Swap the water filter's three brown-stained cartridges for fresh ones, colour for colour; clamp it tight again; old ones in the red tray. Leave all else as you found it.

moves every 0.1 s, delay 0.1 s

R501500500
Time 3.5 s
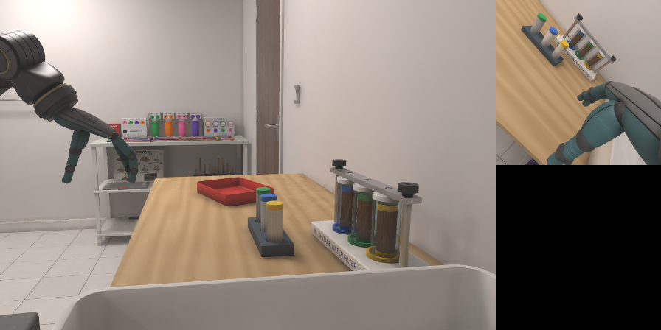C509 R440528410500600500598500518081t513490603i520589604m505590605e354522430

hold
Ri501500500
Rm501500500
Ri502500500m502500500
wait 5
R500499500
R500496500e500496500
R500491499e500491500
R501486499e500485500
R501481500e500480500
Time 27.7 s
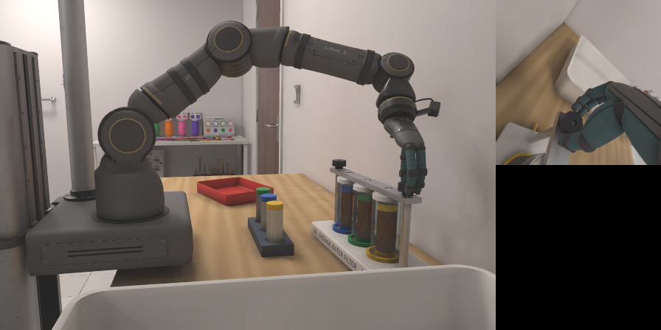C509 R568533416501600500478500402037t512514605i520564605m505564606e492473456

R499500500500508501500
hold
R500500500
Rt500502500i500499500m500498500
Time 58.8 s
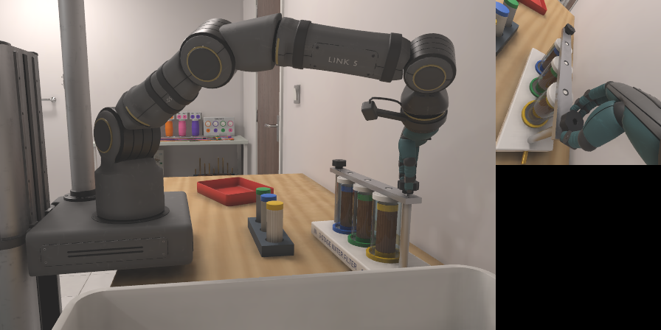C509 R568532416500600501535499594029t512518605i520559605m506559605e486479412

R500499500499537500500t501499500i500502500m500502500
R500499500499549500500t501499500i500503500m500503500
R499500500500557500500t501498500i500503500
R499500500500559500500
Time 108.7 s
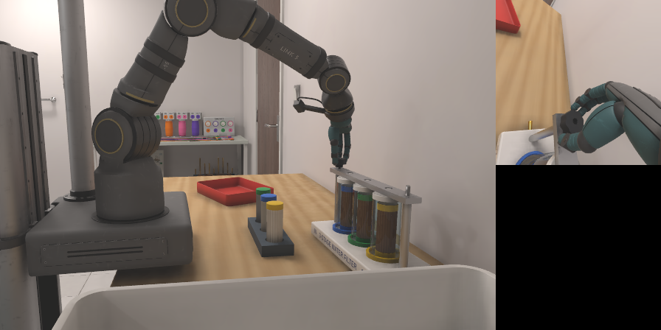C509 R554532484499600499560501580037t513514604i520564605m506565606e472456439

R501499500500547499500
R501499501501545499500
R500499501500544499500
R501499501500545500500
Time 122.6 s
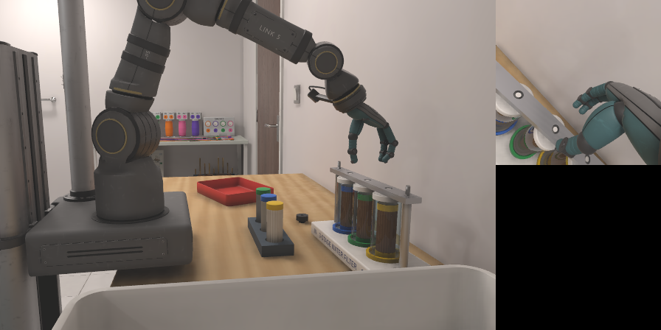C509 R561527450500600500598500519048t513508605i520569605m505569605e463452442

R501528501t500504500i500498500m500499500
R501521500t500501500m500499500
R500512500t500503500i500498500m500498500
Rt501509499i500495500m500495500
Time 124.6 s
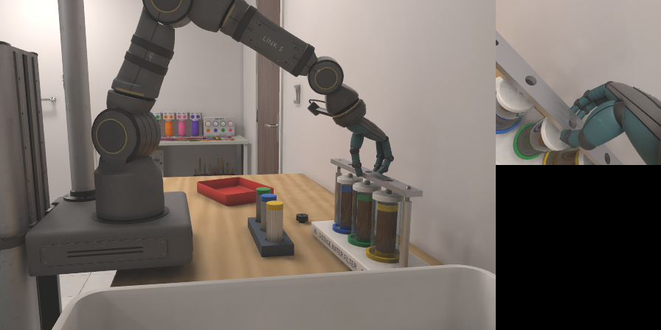C509 R561532450500600500598500519025t513520605i520557605m506557605e465453441

R497468492500499500500
R494480483500497500500t502520494i499490497m499490496
R489498470500495500500
R484513459500493500500t502522493i498489497m500489496
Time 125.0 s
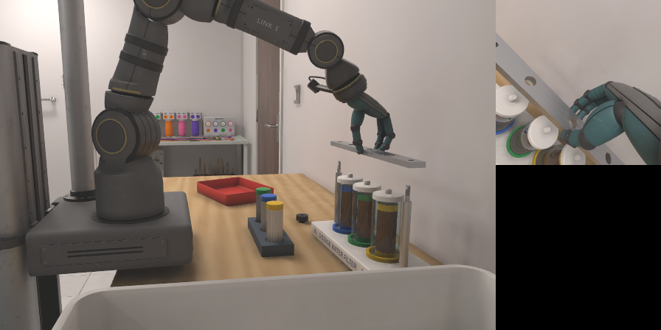C509 R561521448500600500598500520025t513520604i520557605m505557605e461451442

R480524451500492500500
R476528449500491500500t502524492i498489497m500488495
R470530451500491500500
R465531455500490501500t502526491i499487496m499487495
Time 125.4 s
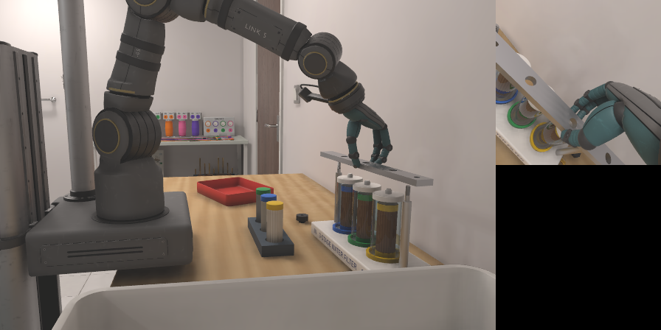C509 R554527433500600500596500529024t513520604i520557605m506557605e459451438

R458531461500490501500
R454531467500490500500t503528490i498486496m499486494
R450531473500491500500
R450533477499491500500t503530489i498486496m499485494
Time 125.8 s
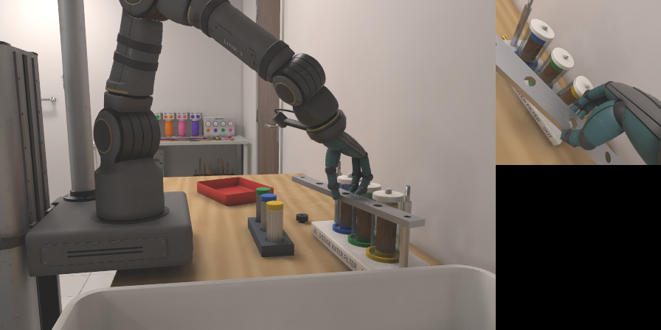C509 R540538419500600501592500540024t513520604i521557605m506557605e457451434

R455540482499492500500
R464548486500493500500t504531487i498485495m499484493
R477556491t504532487i497484495
R488559495500498501500
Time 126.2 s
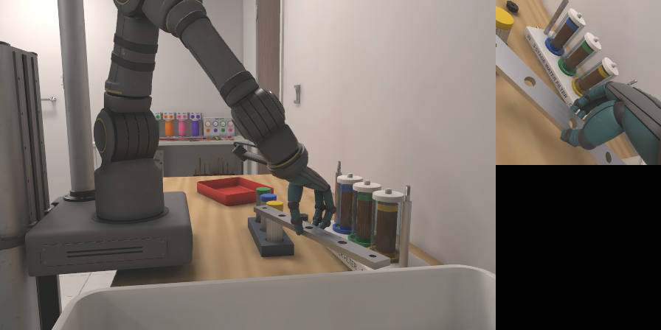C509 R524552412501600500587499548024t513521605i521557605m506557605e457452430

R496553498
R499543500e515521467
R500529501e509516476
R500519501
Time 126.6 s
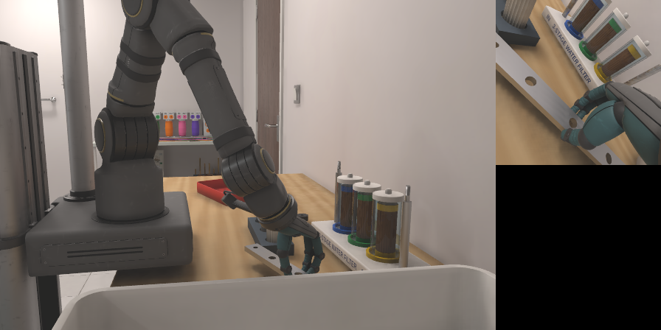C509 R521571410500600501587500550024t513521605i519557606m506557605e464459417

hold
hold
hold
R501500500500499500500t502525491i499487496m499487495
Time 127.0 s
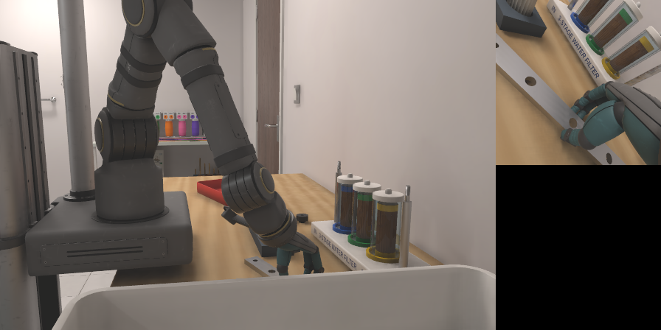C509 R521576411500600500587500550024t513521605i519557606m506557605e465462413

Rt501509498i500496499m500496499
Rt500499500i500501500m500501500
R500499500t500499500
R500494500t500499500i499502500m500502500
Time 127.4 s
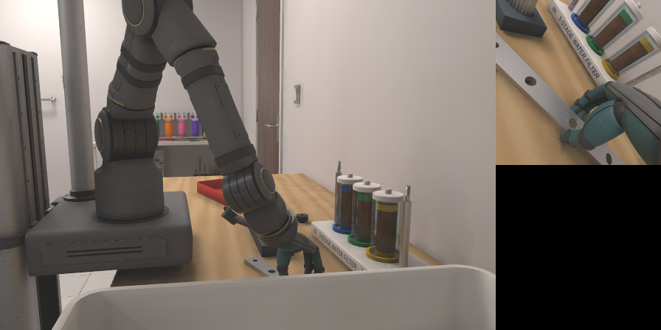C509 R521576411500600500586500551027t513519605i520559606m506558605e465462413

R500485500t500499500i500502500m500502500
R501468500t500495500i500505500m500505500
R502453502500499500500t500490500i500510500m500510500
R508442506500498500500t500487500i500514500m500514500
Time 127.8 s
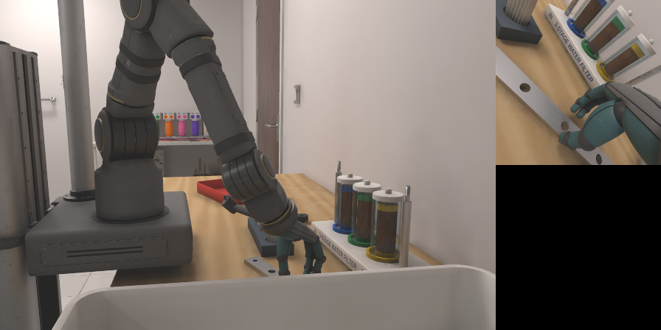C509 R521569410500600500586500551035t513515605i520563606m506563605e463459416

R515439512500497500500t500485500i500516500m500517500
R525442520500496500500t500483500i500514500m500517500
R533448527500495500500i500511499
R541457534500493500500m500505499
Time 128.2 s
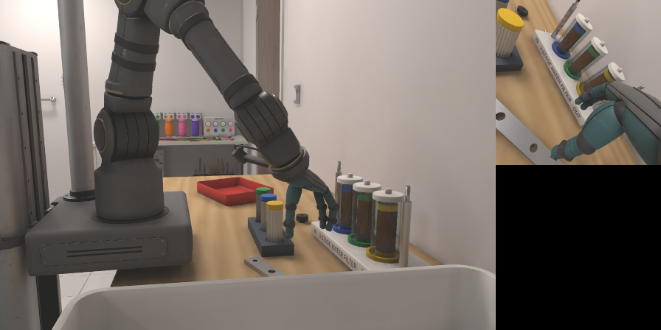C509 R527549415500600500584500554073t513497605i520582606m506583606e457452430

R545464539500492500500t500498500
R545469544501491500500
R542471548501492500500
R537471552501492500500
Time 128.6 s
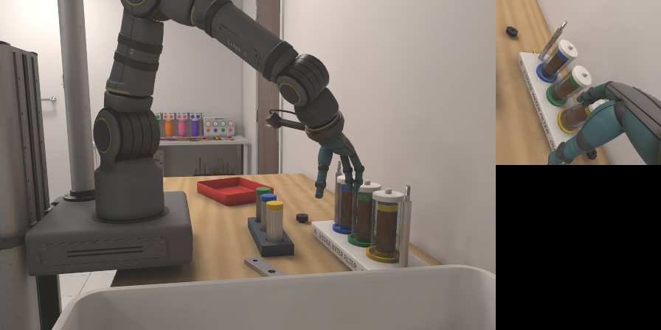C509 R542536429500600500578500562080t513493604i520586605m506585605e458451434

R531471555500491500500
R525471558500491500500
R520472560500491499500
R516476560501492499500
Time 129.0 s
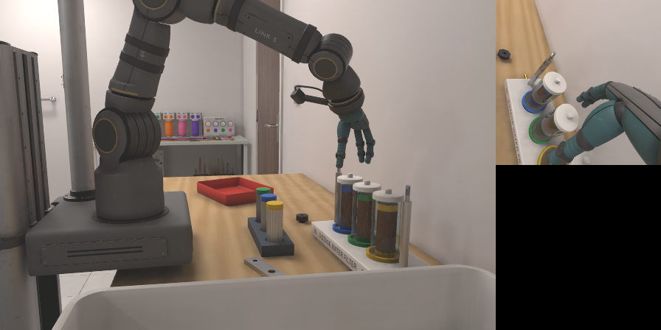C509 R553526448499600500571501570080t513493604i520586605m506585605e463452436

R513483557501492499500
R510500546500494500500
R507517533500496500500
R504525518
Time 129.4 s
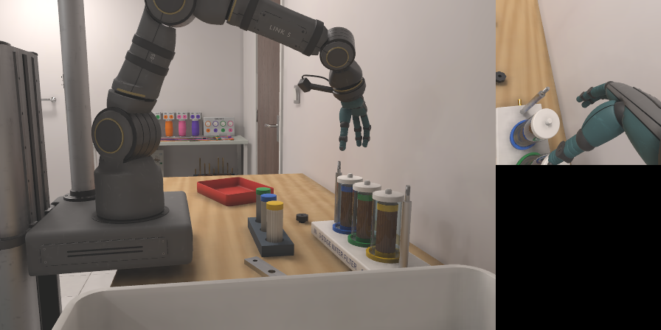C509 R557522467500600500565500576080t513493604i520586605m506585605e467453439

R502523508
R500514501
hold
R500501499
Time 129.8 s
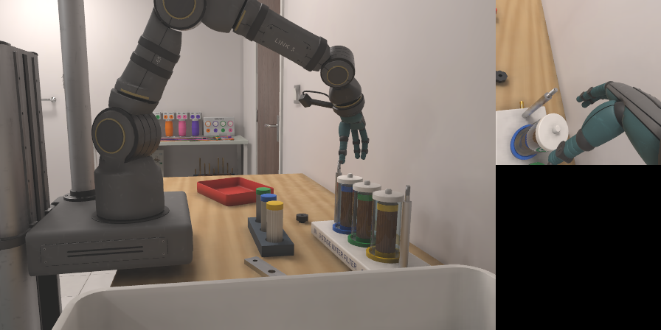C509 R558529470500600500564500577080t513493604i520586605m506585605e470455439

hold
hold
R500506500t500505500i500494500m500494500
R500513500
R500525500t500505500i500495500
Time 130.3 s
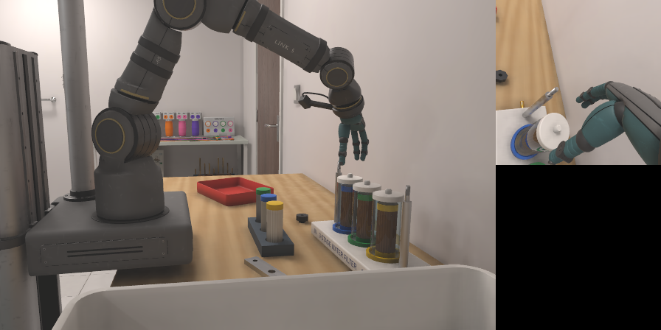C509 R558530470500600500564500577073t513496605i520582605m506582605e470455439

R500533500t500504500m500497500
R500532500t500512501i500494501m500493500
R500525500t499500500i501500500m500500501
R500514500t500497500
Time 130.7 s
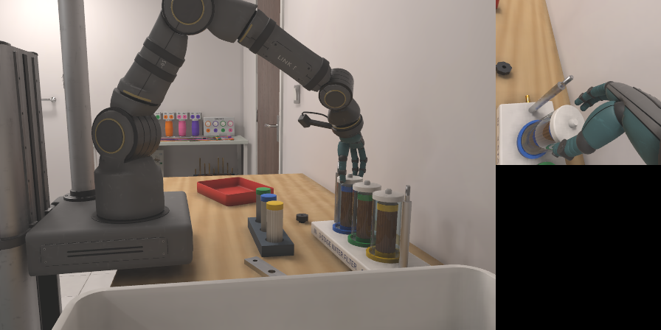C509 R558540470500600500564500576060t513504605i520577606m506576605e474457437

Rt500495499m500503500
Ri500501500
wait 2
Rt500503500i500497500m500497500
Rt500509500i500492500m500492500
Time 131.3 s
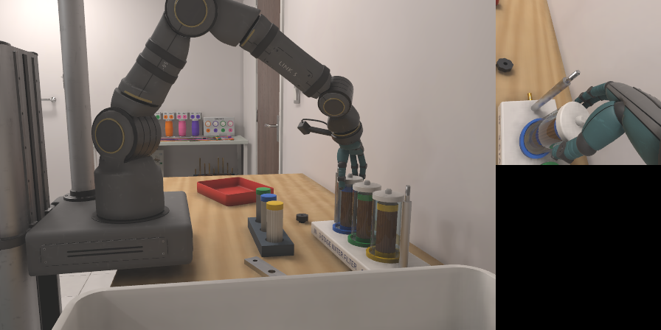C509 R557543470500600500564500577067t513500604i520579605m506579605e476458437

Rt500513500i500488500m500488500
Rt500512500i500489500m500488500
Rt500501500i500501500m500501500
Rt500509500i499499500m500499499
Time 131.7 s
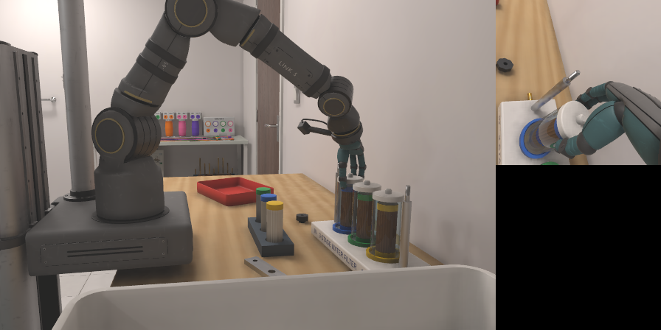C509 R557543470500600500564500577051t513506604i521570606m506570606e475458437

Rt501518499i499495500m499495499
Rt501521497i499491499m499491498
Rm500490498
Rt501520497i499488499m500488498
R501499500
R501493500
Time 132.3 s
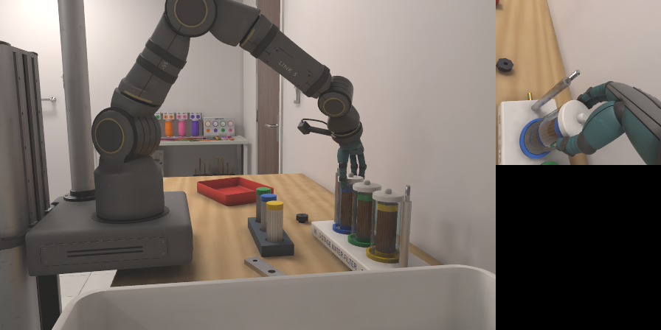C509 R557543470500600500564500577050t513509605i520571605m505571605e475458437

R501484500
R501468500
R500454499
R500442499
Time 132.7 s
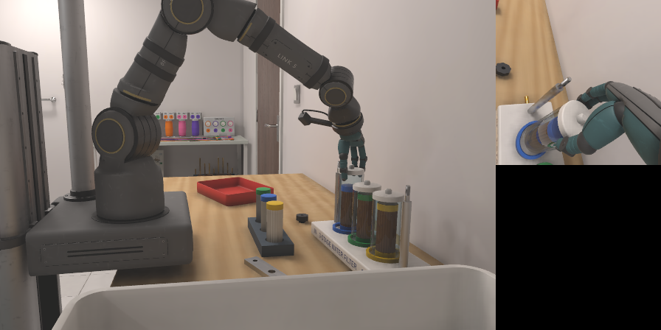C509 R558536471500600500564500577049t513509605i520571605m505571605e474457438

R500435500
R500432504
R501434510
R502443525
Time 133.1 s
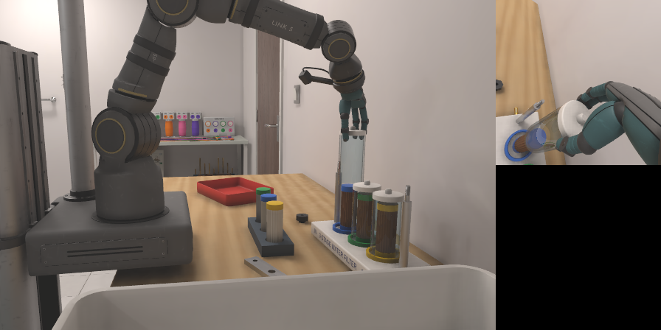C509 R558514471500600500564500577049t513509605i520571605m505571605e467453441

R503456539
R504475554
R504492562
R504510564
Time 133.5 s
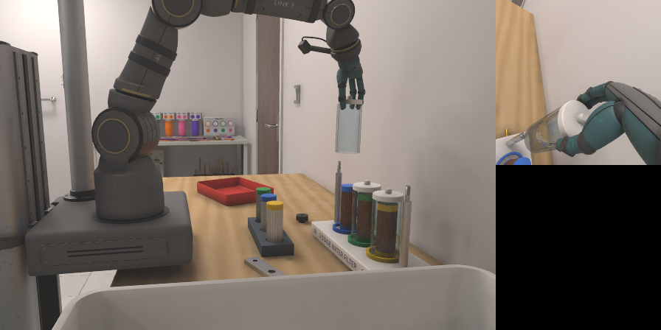C509 R559500485500600500564500576049t513509605i520571605m505571605e468453444

R504524560
R503540548
R502552535
R501562520
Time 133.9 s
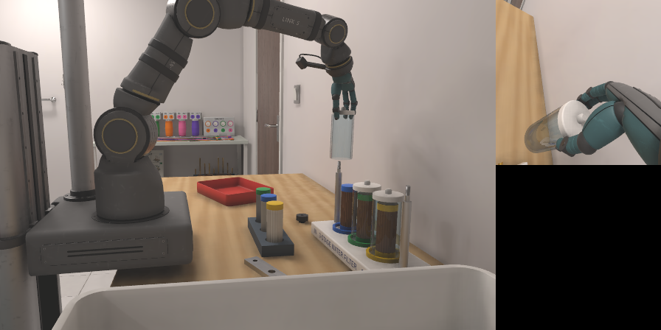C509 R560509505500600500564500576049t513509605i520571605m505571605e474457450

R501566509
R500568502
R500566500
R500560499
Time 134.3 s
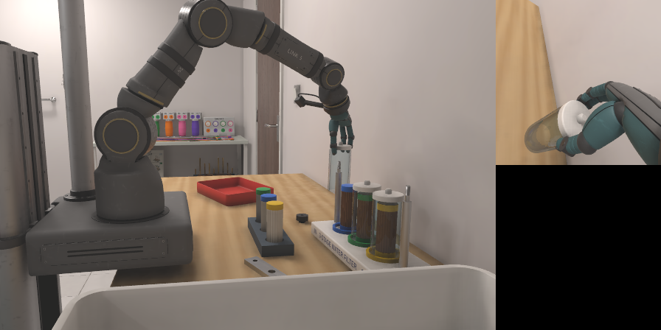C509 R560532509500600500564500577049t513509605i520571605m505571605e480460451

R500550499
R500536499
R500523499
R500512499
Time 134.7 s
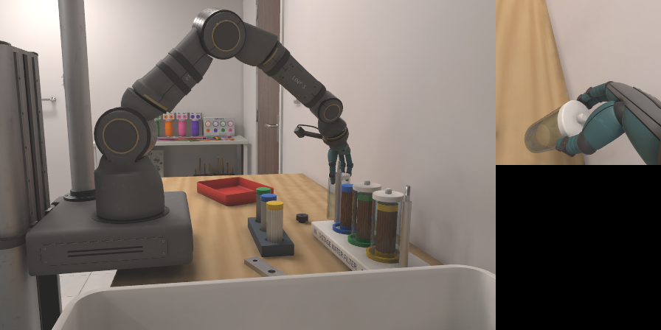C509 R560549509500600500564500576049t513509605i520571605m505571605e486466451

hold
hold
hold
R500499499500499500500t500511499i499495500m500495499
Rt500499500i500499500m500499500
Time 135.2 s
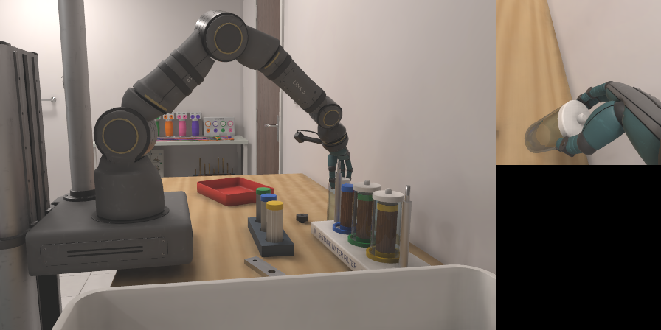C509 R560552509500600500564500577049t513509605i520571605m505571605e487467451

R500499499500499500500i500501500m500501500
Rt500499500i500502500m500502500
R501494500t500499500i500503500m500503500
R501487500t500498500i500503500m500503500
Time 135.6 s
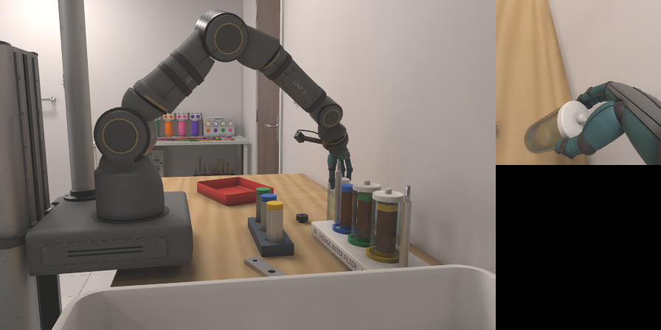C509 R560551509500600500564500577054t512506605i520572605m505572605e487467451

R500474499t500494500i500505500m500505500
R500462498t500495500m500503500
R499451491i500502500m500502500
R499447483t500499500
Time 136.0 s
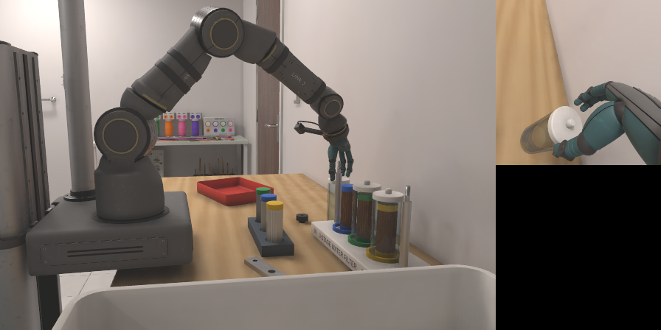C509 R560544509500600500564500577063t512502605i520577605m505577605e484464451

R498453468
R497464456
R497480445
R497491441
